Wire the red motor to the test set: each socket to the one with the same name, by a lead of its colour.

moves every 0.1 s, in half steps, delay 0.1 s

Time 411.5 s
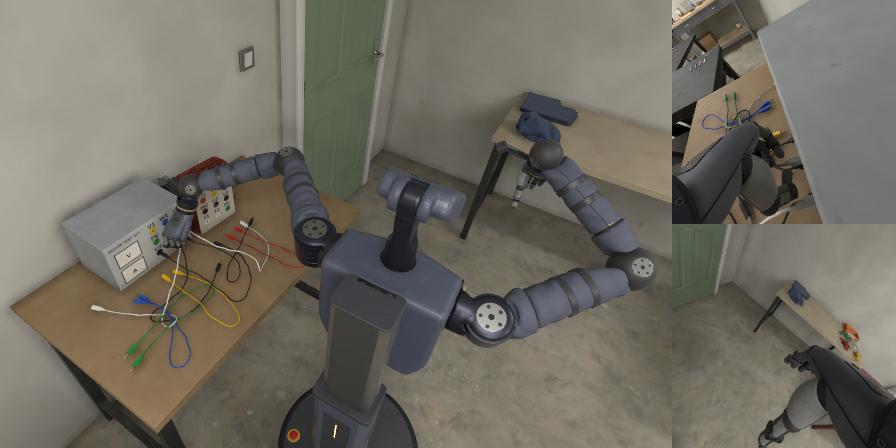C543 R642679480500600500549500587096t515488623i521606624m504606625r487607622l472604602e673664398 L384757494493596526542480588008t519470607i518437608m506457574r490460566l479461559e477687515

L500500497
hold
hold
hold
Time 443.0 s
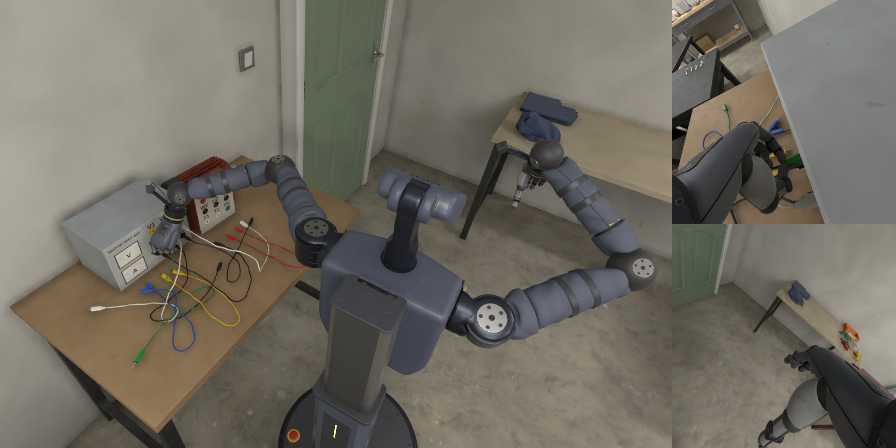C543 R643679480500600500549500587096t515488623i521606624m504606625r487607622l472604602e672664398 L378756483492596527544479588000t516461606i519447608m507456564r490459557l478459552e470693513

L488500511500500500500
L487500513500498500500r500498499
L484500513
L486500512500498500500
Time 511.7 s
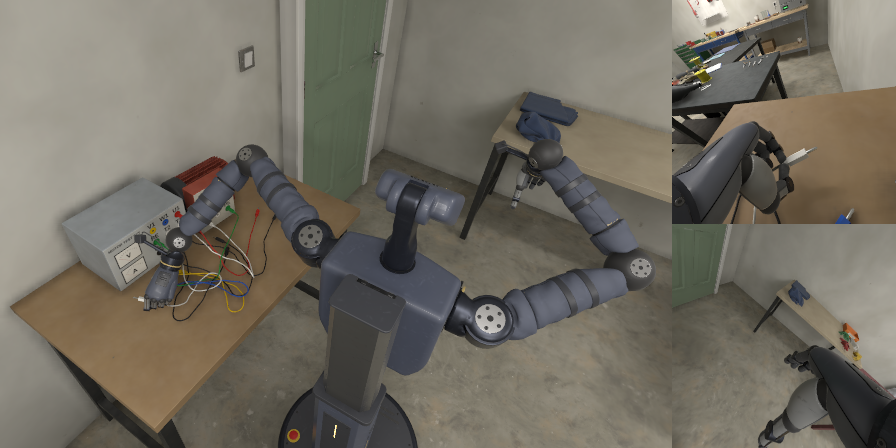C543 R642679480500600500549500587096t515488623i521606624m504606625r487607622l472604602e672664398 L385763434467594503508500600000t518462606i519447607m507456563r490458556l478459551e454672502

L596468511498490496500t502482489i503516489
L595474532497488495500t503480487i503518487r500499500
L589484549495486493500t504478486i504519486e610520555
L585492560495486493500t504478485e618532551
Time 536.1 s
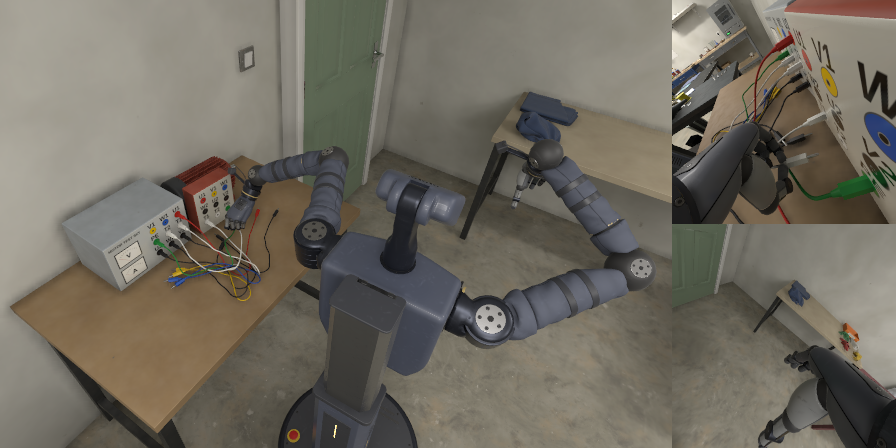C543 R642679480500600500549500587096t515488623i521606624m504606625r487607622l472604602e672664398 L423770526487599507548500588000t516462606i519447608m506455563r490457556l478459551e509687518

L471504517
L475502516
L482500513
L487498510
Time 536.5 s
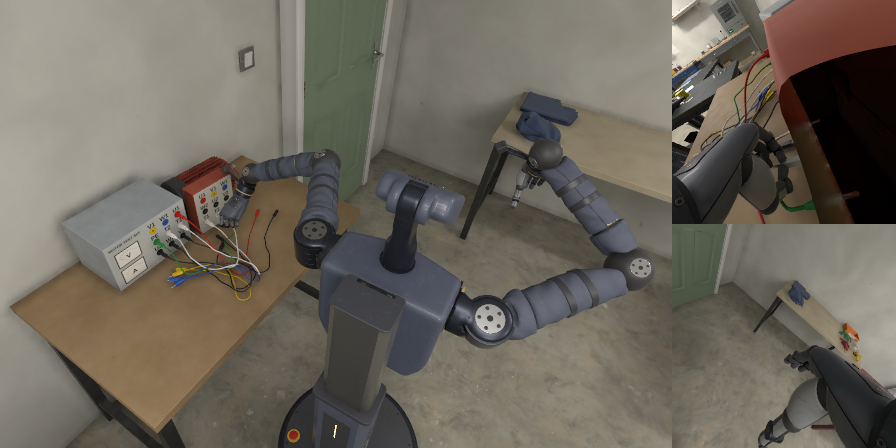C543 R642679480500600500549500587096t515488623i521606624m504606625r487607622l472604602e672664398 L417770530485599507546501589000t516462606i519447608m506455563r490457556l478459551e503690519

hold
hold
Lt503487493i503512492
Lt503485492i503514491
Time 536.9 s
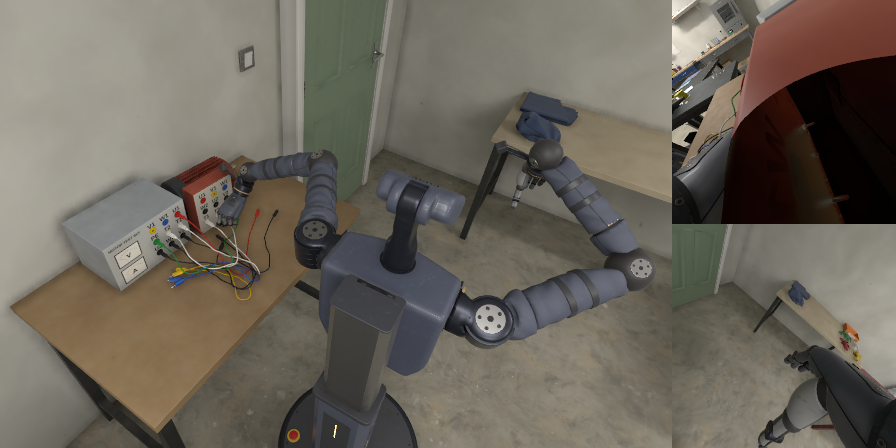C543 R642679480500600500549500587096t515488623i521606624m504606625r487607622l472604602e672664398 L416770531485599507546500589000t516462606i519447608m506455563r490457556l478459551e502690519

L499500502t504481488i504518487
L499498507t506476483i506523481
L497494513t506474480i506525478
L493494515
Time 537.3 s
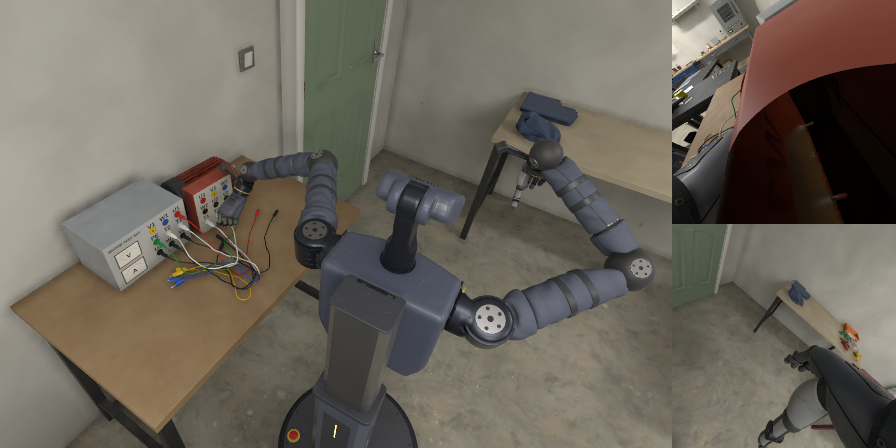C543 R642679480500600500549500587096t515488623i521606624m504606625r487607622l472604602e672664398 L416770531485599507546500589000t515461605i519447608m506455563r490457556l478459551e502690519

L489498514
L487500513500498500500t507474479
L487498516
L485498516502498501500
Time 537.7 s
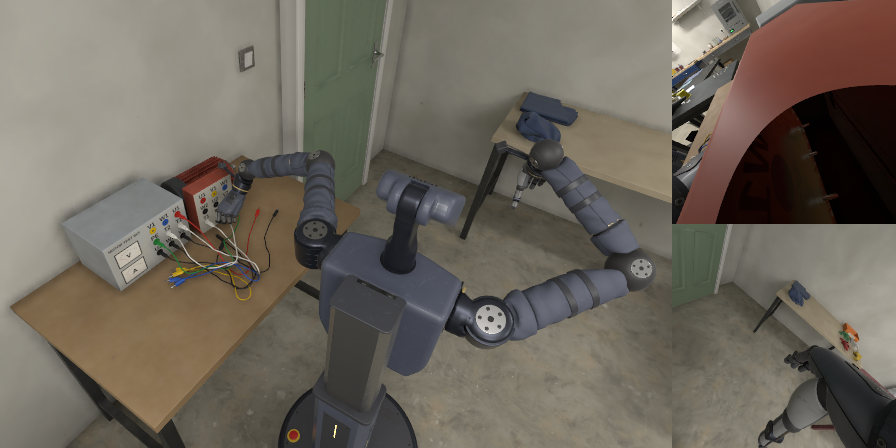C543 R643679480500600500549500587096t515488623i521606624m504606625r487607622l472604602e672664398 L415769533485599507545501590000t514460606i519447608m506455563r490457556l478459551e499691519

L485500516502496501500
hold
hold
L495500506500506500500t508474479
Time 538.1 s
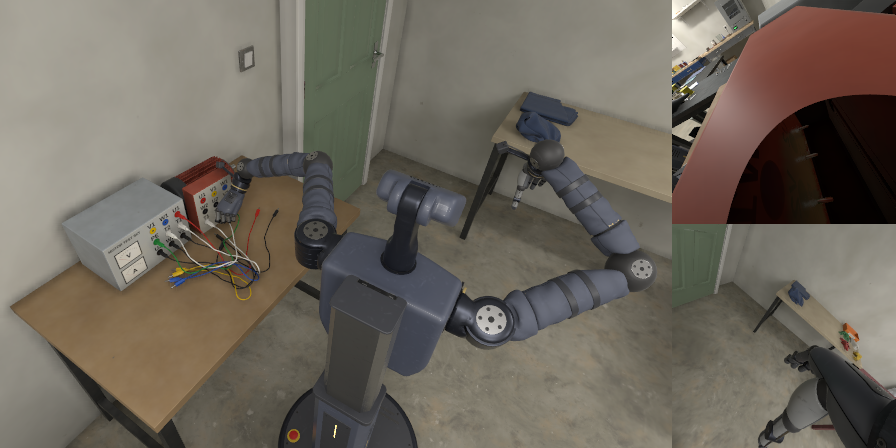C543 R643679480500600500549500587096t515488623i521606624m504606625r487607622l472604602e672664398 L414769533485599507542500591000t514460606i519447608m506455563r490457556l478459551e498692519

L500502500500510500500t506481486i504519485m500500502r500501502l500500501
L503502500t504495497i501504495m500501503r500501503l500501503
L502500501t503506501i499492500m500501509r500502508l501502507
Lt503508501i499491500m500501505r500501505
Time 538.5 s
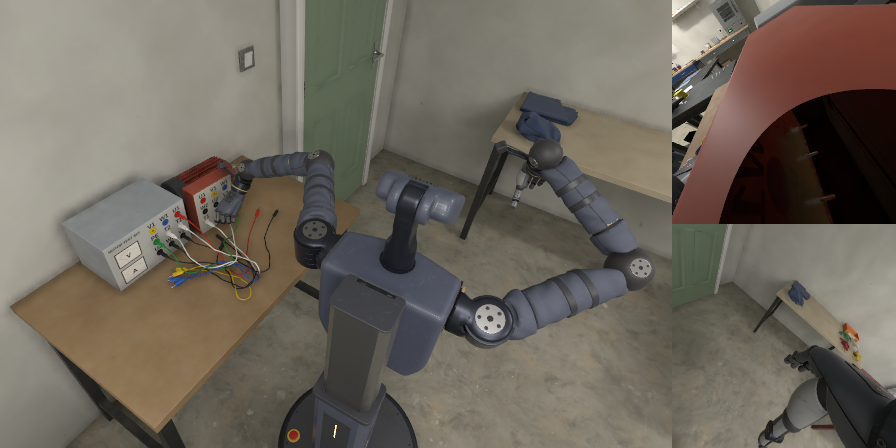C543 R642679480500600500549500587096t515488623i521606624m504606625r487607622l472604602e672664398 L414769533485599508546500589000t516462606i519444607m506456567r490458560l478460555e500690519

Lt502509501i499491501
Lt500505500i499496500m500500502r500500502l500500502
Lt500501500i499500500m500500504
Li500501500r500500502e491480498
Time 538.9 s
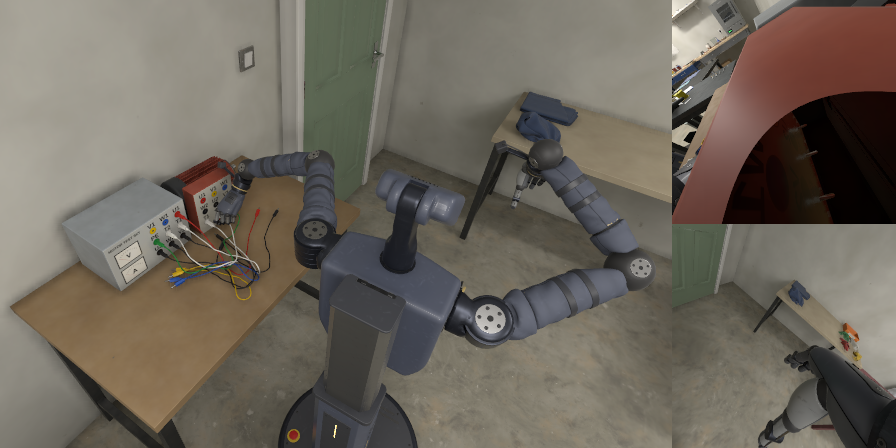C543 R642679480500600500549500587096t515488623i521606624m504606625r487607622l472604602e672664398 L414769533485599507546500589008t518469606i518437608m507456572r490459564l478461559e500690519

Lt500499500i500501500e477460497
Lr500501501e465452495
Lr500501501e463450491
Le460452489
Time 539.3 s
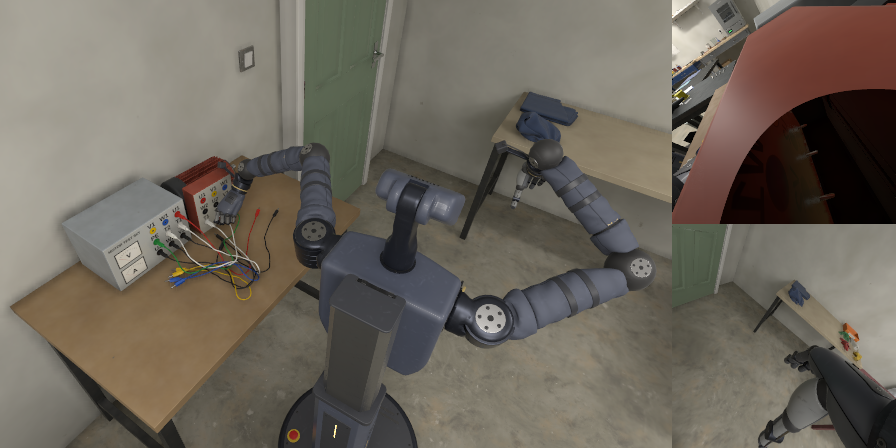C543 R642679480500600500549500587096t515488623i521606624m504606625r487607622l472604602e672664398 L414769533485599507546500589007t518468606i518437608m507456574r490460565l478461559e494681518

Le460460489
Le460462486
Le458466485
Le455468482
